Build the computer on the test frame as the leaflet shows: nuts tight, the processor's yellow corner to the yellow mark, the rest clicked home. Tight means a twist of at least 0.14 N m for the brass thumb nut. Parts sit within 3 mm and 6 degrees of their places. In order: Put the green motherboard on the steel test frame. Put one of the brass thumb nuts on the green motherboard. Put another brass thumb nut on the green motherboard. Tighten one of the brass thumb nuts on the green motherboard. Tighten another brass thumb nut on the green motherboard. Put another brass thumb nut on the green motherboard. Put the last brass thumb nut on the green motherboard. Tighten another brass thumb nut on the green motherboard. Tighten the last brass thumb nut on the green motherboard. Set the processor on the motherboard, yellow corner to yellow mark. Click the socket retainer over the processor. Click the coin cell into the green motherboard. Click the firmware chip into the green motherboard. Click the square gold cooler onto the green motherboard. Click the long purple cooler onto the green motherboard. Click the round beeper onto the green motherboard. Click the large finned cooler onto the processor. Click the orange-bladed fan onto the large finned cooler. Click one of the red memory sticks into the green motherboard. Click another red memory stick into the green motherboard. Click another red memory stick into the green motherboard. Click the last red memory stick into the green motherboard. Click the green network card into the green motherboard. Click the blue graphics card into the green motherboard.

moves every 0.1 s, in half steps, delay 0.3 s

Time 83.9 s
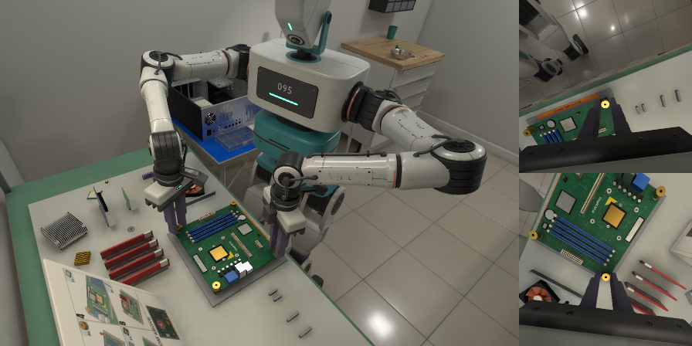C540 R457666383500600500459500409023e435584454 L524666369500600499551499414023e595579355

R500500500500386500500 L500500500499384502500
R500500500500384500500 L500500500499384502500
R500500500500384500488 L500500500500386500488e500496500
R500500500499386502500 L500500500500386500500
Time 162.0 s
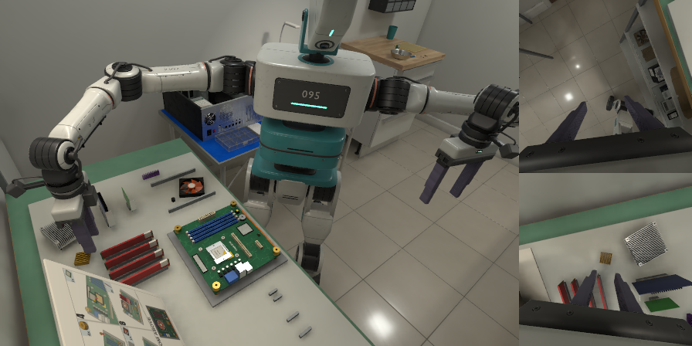C540 R404664363501600500473500596042e419589435 L627631391500600500405500469090e680589439

hold
R500502500
hold
hold
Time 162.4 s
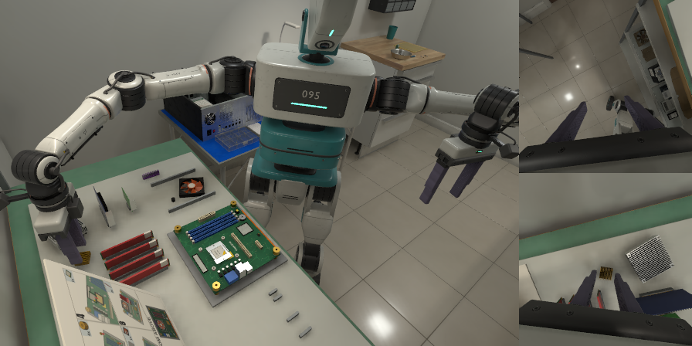C540 R400668361500600500474500597042e420591433 L628631391500600500405500469090e680589439

hold
R502508501
R501518503501500498500
R499524502
R500524500
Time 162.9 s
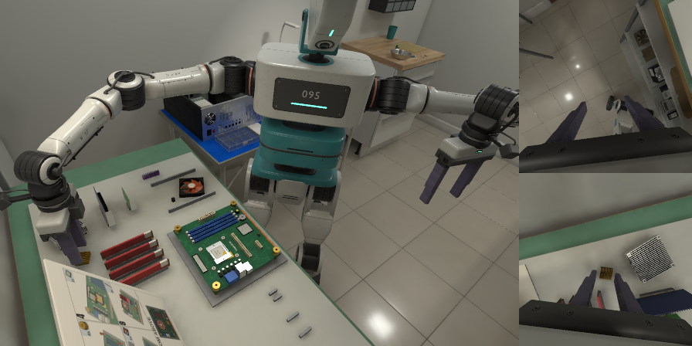C540 R400669361499600500474500597042e420591433 L628631391500600500405500469090e680589438

R500518500
R500508500
hold
R500502500
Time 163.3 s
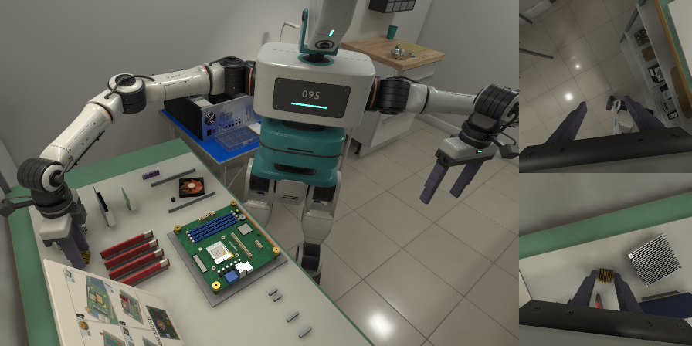C540 R400673362500600500474500597042e420593433 L627631391500600500405500469090e680589438

R500502500500500500460
R500500500500500500460
R500500500500500500460
hold
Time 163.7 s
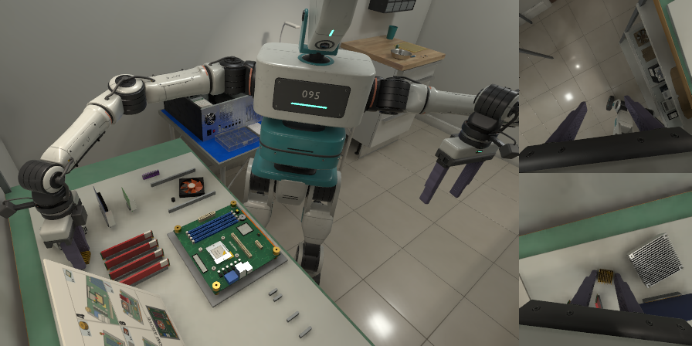C540 R400674362500600500474500597042e421594433 L627631391500600500405500469090e680589438

R500500500
R500500500500500500490
R500500500500500500490
R500500500500500500490
hold
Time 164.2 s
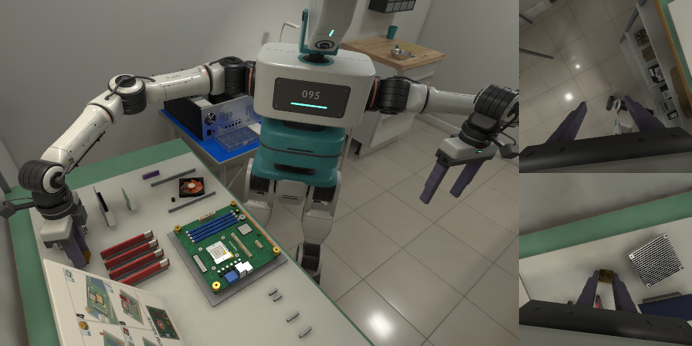C540 R400674362500600500474500597031e421594433 L628631391500600500405500469090e680589438

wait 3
R500482500
R504462500
R522446505500498500500
R544440514500494500500
R568450519500492500500
R586466522501492498500
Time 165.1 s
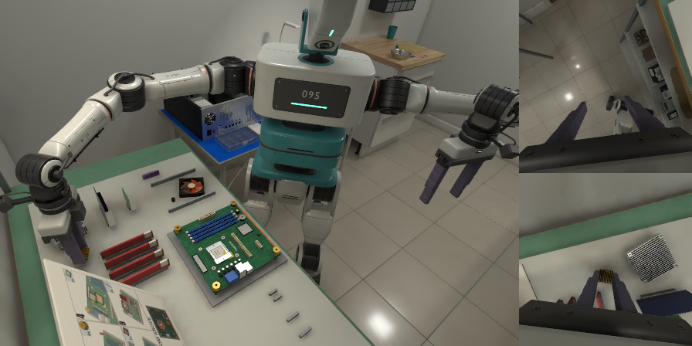C540 R402667362500600500474500596031e419591435 L627631391500600500405500469090e680589438

R598482524503490499500e490484524
R602490526501488498500e493484517
R602494526501488498500e496492509
R602494526501490498500
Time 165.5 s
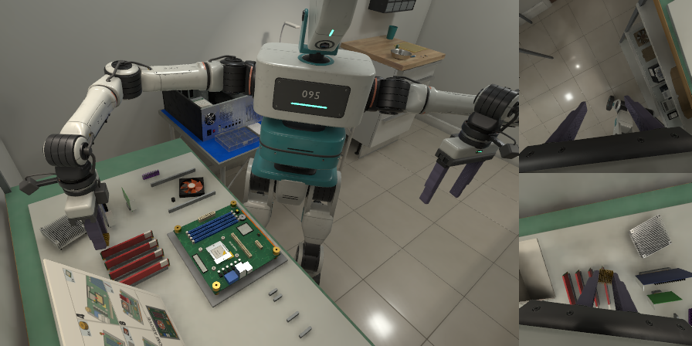C540 R420659366499600500467500594031e416586442 L627631391500600500405500469090e680588438

R602494526501490498500
R602494526501490498500
R602494526501490498500
R602496526503488499500
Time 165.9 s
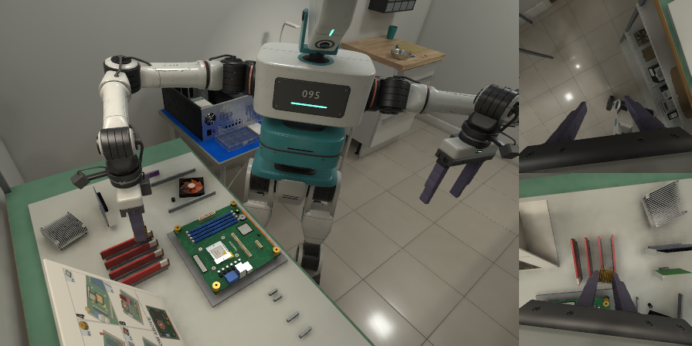C540 R442657372499600499460500591031e416585443 L627631391500600500405500469090e680588438

R602502526503488499500e521486465
R602508526501490498500
R600508525501490498500
R600508525501488498500
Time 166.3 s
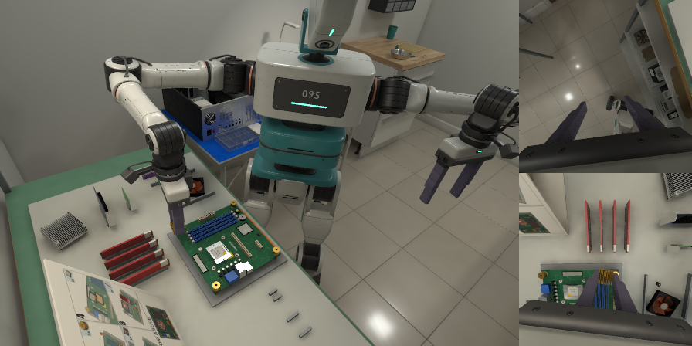C540 R464657378499600500452500588031e419583437 L627631391500600500405500469090e680588439

R602508526501488498500
R600510525501490498500
R590518523501492498500
R574526519501492498500
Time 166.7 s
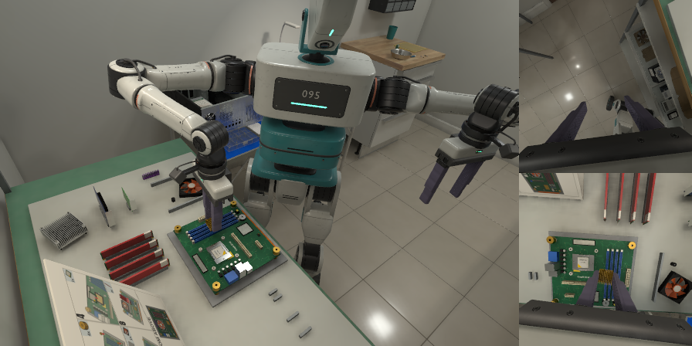C540 R484658383500600500446500584031e424582430 L627631391500600500405500469090e680588439

R543528511e531504472
R514524502e513504488
R501514498
R498506499
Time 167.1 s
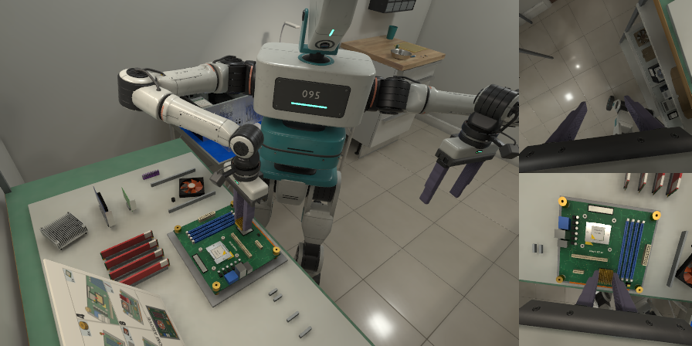C540 R502663387500600501440499580031e435583417 L628631391500600500405500469090e680588439

hold
R500500500
hold
hold
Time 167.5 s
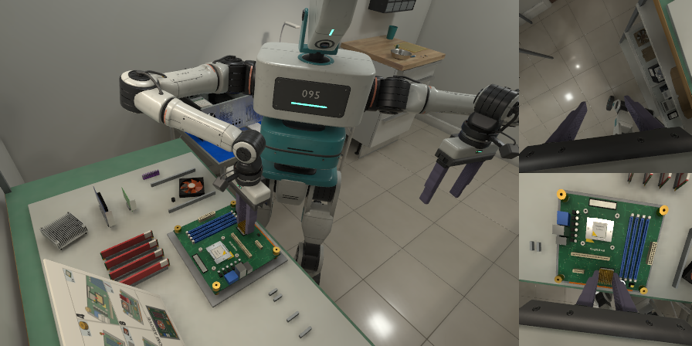C540 R502665387501600500441500580031e434584417 L628631391500600500405500469090e680588439

R497502501497498503500
R497504503
R499506504
R499506502499500502500
R500506500
R500504500500500500500
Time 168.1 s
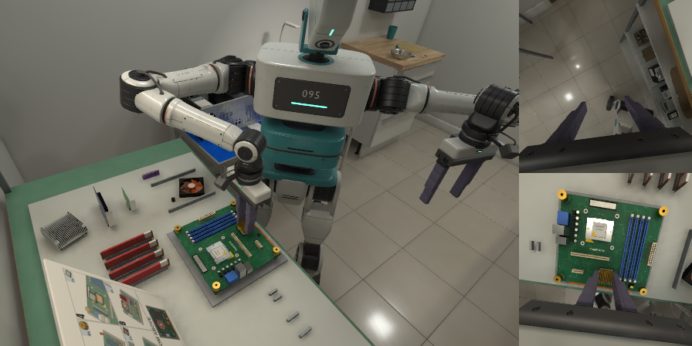C540 R502666388499600499440500580031e434584417 L628631391500600500405500469090e680588439

hold
R500504500
hold
hold
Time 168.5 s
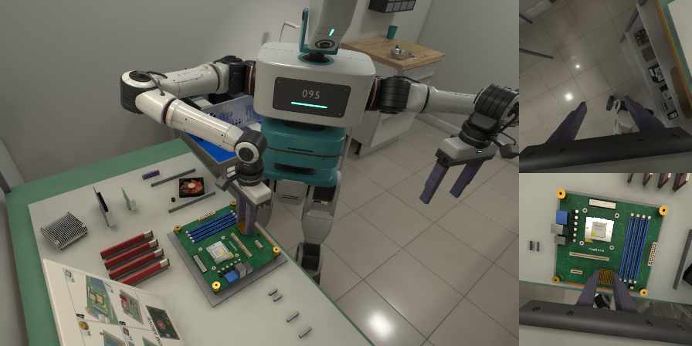C540 R502667388499600499440500580031e435584417 L628631391500600500405500469090e680588439

R499512502
R499520502
R497528501
R497534503
R497534503
hold
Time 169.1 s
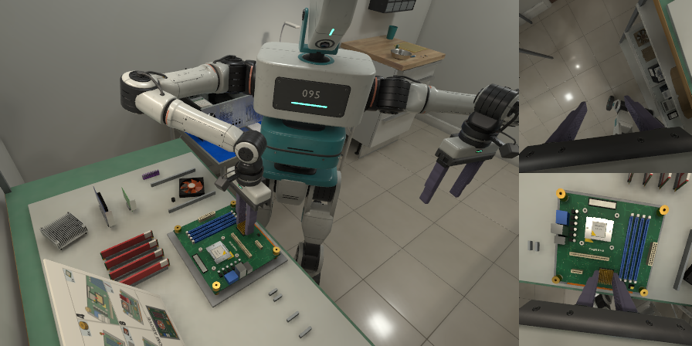C540 R502667388499600498440501580031e435584417 L628631391500600499405500469090e680588439

hold
R499518502
R499504502
R499502502
R499500502500500500510
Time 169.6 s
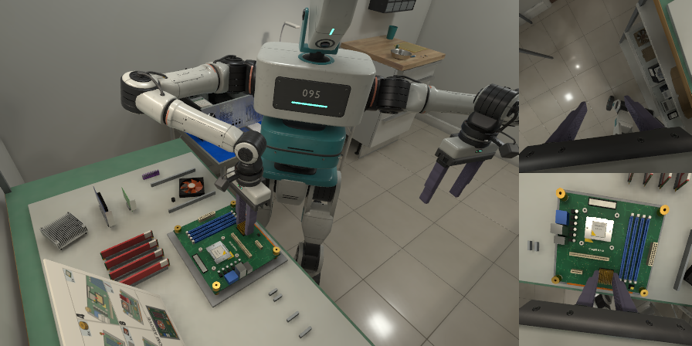C540 R502667388499600498440501580031e435585417 L628631391500600500405500469090e680588439

R499500502500500500506
hold
R500502500
hold
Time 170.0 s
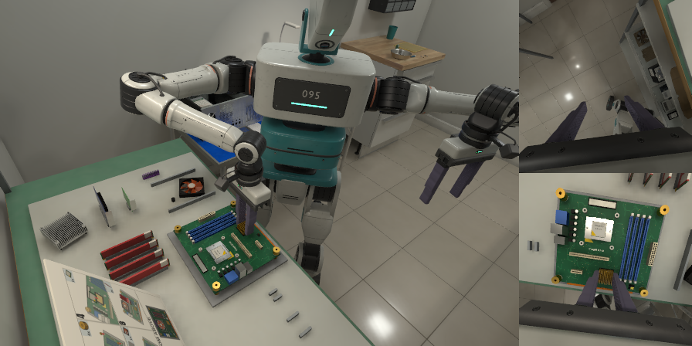C540 R502667388499600498440501580041e434585417 L628631391500600500405500469090e680588439

hold
hold
hold
hold
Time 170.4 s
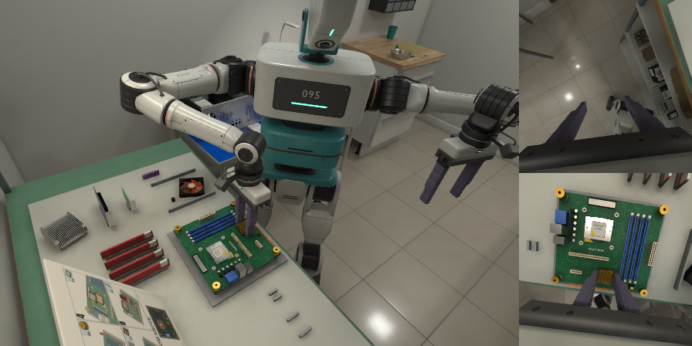C540 R502667388499600499440500580037e434585417 L627631391500600500405500469090e680588439

R500480500
R495462502
R466460514
R437472528500500500484
R415484539
R408494547
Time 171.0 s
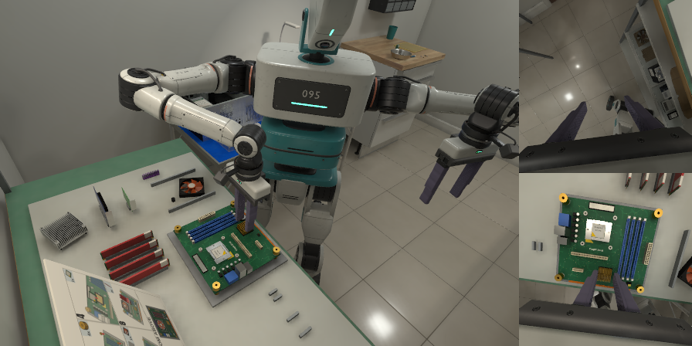C540 R499661389499600498440501580037e431582420 L628631391500600500405500469090e680588439

R404498550e437508604
R405500552502502501500e444508611
R408502556
R408504558
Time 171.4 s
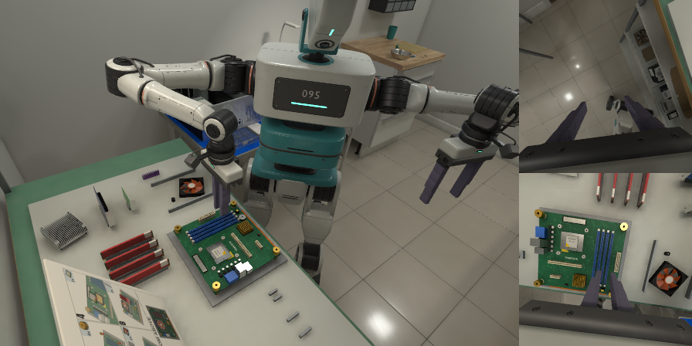C540 R479659399499600498440501580021e417583441 L627631391500600500405500469090e680588439

R409506560
R413506562
R414506564
R413506566
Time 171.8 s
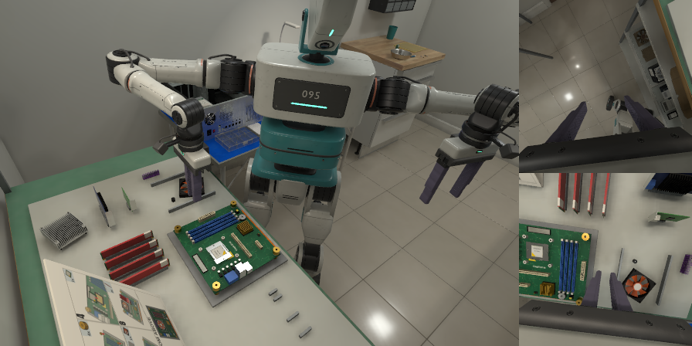C540 R459660412500600498440501580021e409589468 L627631391500600500405500469090e680589439

R415506567
R418508570502502501500e535536611
R420508571e542538603
R421508572
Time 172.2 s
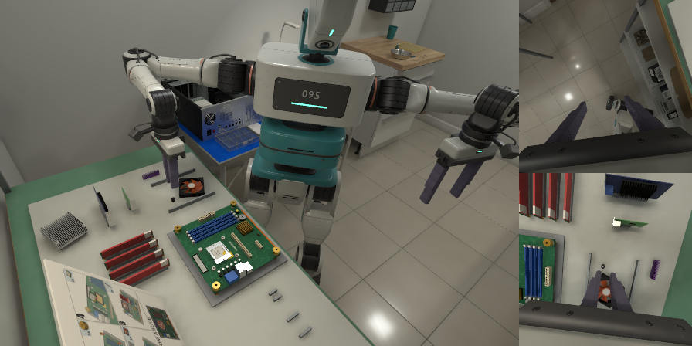C540 R442661424500600499440501580021e410595490 L627631391500600500405500469090e680589439

R429512568
R439516560
R464522535
R488522513e510506513
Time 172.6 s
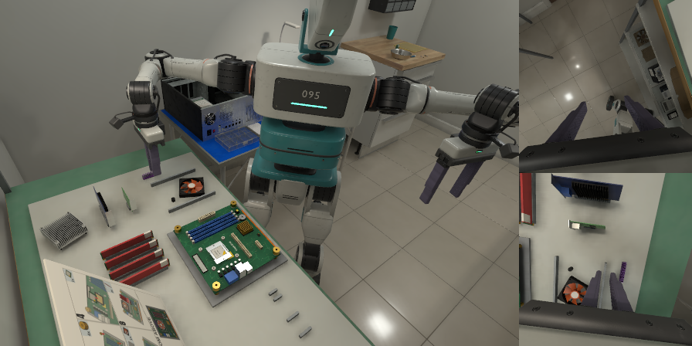C540 R423663442500600499441501581021e421603517 L627631391500600500405500469090e680589439

R500514500
R501506498
hold
hold
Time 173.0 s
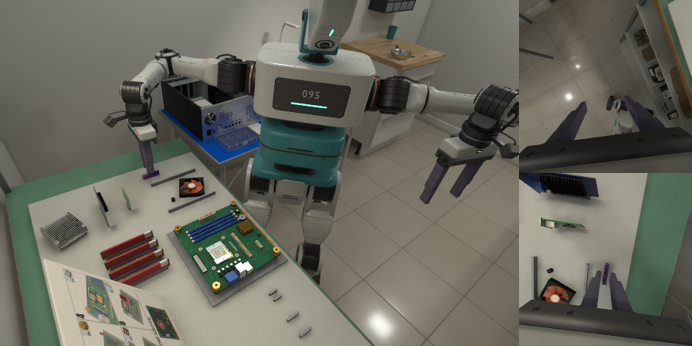C540 R419667446500600499441501581021e425604522 L627631391500600500405500469090e680588439

hold
R501510503
R502518505
R501526503
R500528500
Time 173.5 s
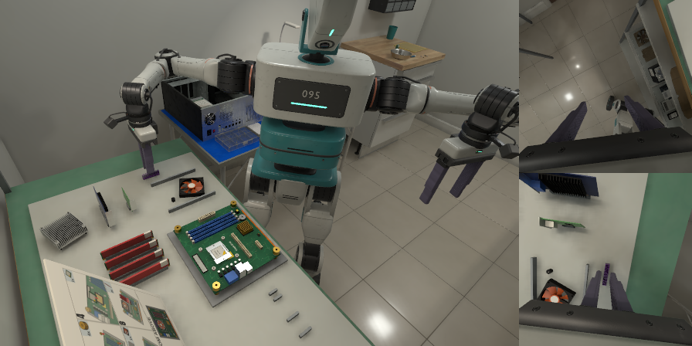C540 R419667446500600499441500581021e425604522 L628631391500600500405500469090e680588439

R500522500
R500510500
hold
hold
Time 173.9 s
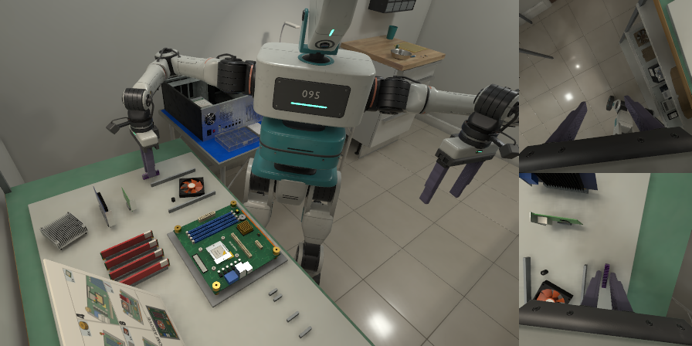C540 R419673447500600500441500581021e425603522 L627631391500600500405500469090e680588439

R500500500500502500479
hold
hold
hold
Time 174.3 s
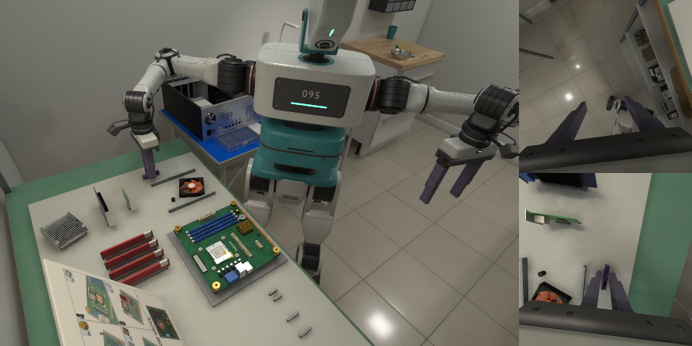C540 R419674447500600500442500581021e425603522 L628631391500600500405500469090e680588439

hold
hold
hold
hold
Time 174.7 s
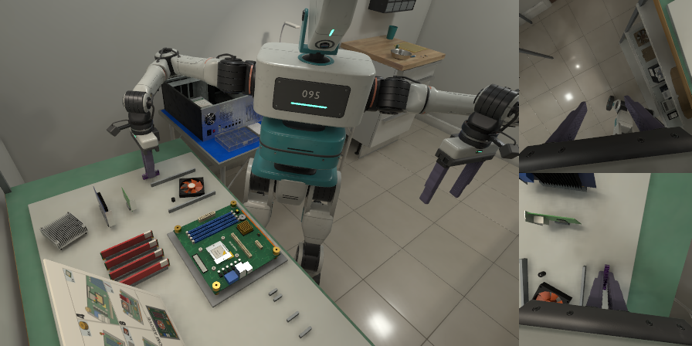C540 R419674447500600500442500581010e425603522 L627631391500600500405500469090e680588439

R500488500
R503476497500496500500e498502495
R517466474501486498500e481502473
R532462448500474500500e462494444
R543466431502464501500e450484421
R549472421500460500500
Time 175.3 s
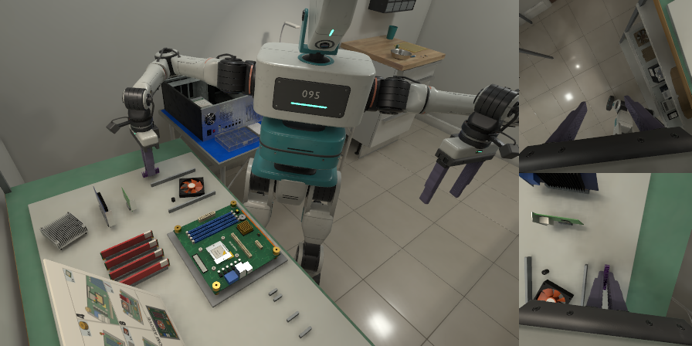C540 R421669445500600499438501579010e424604520 L628631391500600500405500469090e680588439

R553478418500458500500
R553482416500456500500
R554486414498456499500
R554486414498458499500
